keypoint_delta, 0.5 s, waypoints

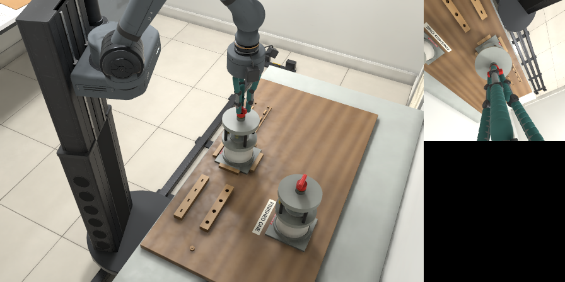R 90 837 949, 0 100 0, -96 0 28, 16. Base. Camera 1070, 0 72 70, 100 0 0

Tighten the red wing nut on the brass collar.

R500501497474500484528500516 B500500500
